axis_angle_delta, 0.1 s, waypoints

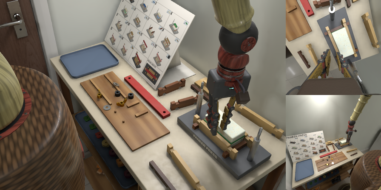R 576 -64 116, 0 -1 -100, 98 -21 0, 21. Camera 140 -510 732, 32 69 -66, 91 -42 0

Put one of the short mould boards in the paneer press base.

position: -2.3 6.7 -0.4; rotation: 0.01 0.00 -1.00 26.7
